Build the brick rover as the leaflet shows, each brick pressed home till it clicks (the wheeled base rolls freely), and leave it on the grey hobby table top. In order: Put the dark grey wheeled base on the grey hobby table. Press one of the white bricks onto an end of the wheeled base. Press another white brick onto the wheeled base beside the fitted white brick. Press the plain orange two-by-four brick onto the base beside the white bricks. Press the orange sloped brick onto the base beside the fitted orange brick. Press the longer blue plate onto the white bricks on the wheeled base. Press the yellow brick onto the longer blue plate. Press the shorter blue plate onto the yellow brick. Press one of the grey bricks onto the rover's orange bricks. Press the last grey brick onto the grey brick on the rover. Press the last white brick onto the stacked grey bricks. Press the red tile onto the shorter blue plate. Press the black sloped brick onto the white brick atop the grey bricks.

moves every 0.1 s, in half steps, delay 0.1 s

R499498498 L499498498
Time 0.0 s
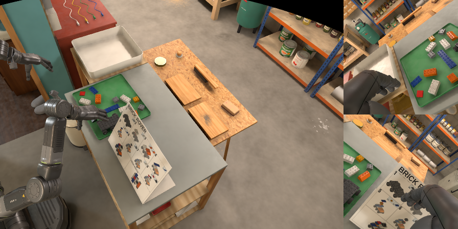C554 R425744414500600500580500560096t515488623i521606624m504606625r487607622l472604602e396741335 L346744485500600500420500440096t515512623i521394624m504394625r487393622l472396602e264742484

R497490497 L497490497
R493476494e494484502 L493476494e515500507
R491458493501500497500e489468500 L493458492501500497500e522494509
R491442493e485452499 L493444492e526482505
R496438495e481446505 L495438493502500499500e527470498
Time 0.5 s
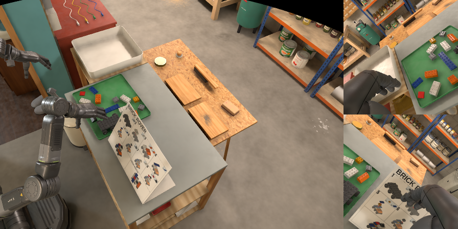C554 R424737413501600500580499560096t515488623i521606624m504606625r487607622l472604602e394735335 L345738484501600500420501440096t515512623i521394624m504394625r487393622l472396602e267740485

R499436496e477440507 L499436496e525462493
R501442497e479444506 L502442499e520462490
R502450499e482448504 L502450499e514464493
R502450499e482448504 L500450500e512462491
R500454500e484450504 L499454498e510464492
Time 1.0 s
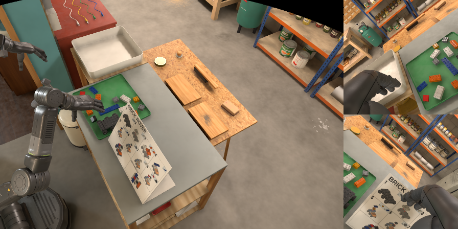C554 R424723413501600500580499560096t515488623i521606624m504606625r487607622l472604602e389722336 L345724484501600500420501440096t515512623i521394624m504394625r487393622l472396602e271731483

R500452500e484450504 L500452500e512464491
R500452500e485450506 L502452499e515464490
R503452501e483450506 L504452500e517464489
R503460501e487454505 L504458499e518472491
R503472501501500502500e493462503 L503470501498500501500e518480496
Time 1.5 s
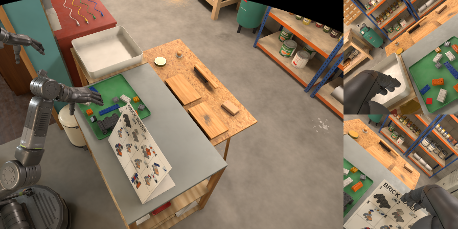C554 R424713413501600500580499560096t515488623i521606624m504606625r487607622l472604602e385710337 L346713484501600500420501440096t515512623i521394624m504394625r487393622l472396602e274723480

R502486499e498476501 L503484501e518496497
R502496499e501492502 Le516504503
hold
R499496498500500500500
hold
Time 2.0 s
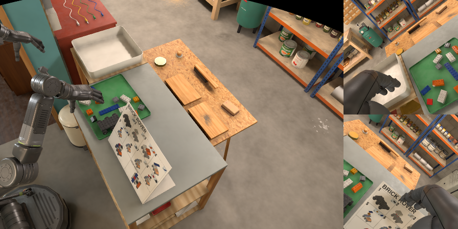C554 R425711414500600500580500560096t515488623i521606624m504606625r487607622l472604602e385707337 L346712485500600499420500440096t515512623i521394624m504394625r487393622l472396602e277723480

hold
B501500499
B506498494
B514494485
L506500498501500502500 B523489475
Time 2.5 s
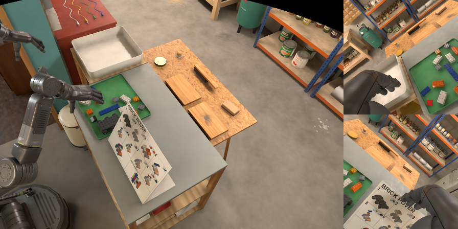C554 R427710412500600500581500558096t515488623i521606624m504606625r487607622l472604602e387707336 L350711484501600500419501442096t515512623i521394624m504394625r487393622l472396602e282723481

B532485466
L511500496 B539481458
R507500497 B546478451
B551475444
B555473440
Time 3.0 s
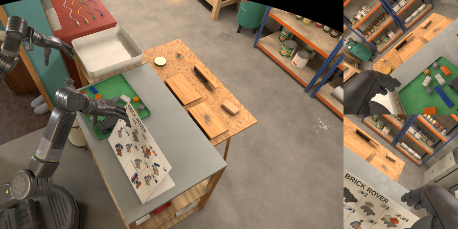C554 R454711394500600500588500547096t515488623i521606624m504606625r487607622l472604602e400707326 L387712476500600500412500453096t515512623i521394624m504394625r487393622l472396602e313723482

B558471437
B559471435
B559471435
B558471436
B556472439
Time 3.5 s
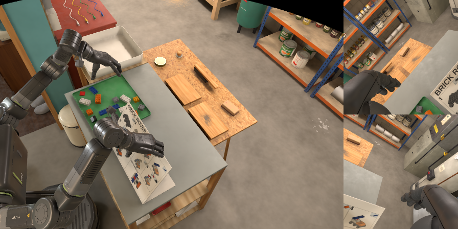C554 R491711358499600500597500525096t515488623i521606624m504606625r487607622l472604602e423707304 L445712453500600500403500475096t515512623i521394624m504394625r487393622l472396602e373723476

B552475444
B547478449
B540481457
B532485465
B524489474
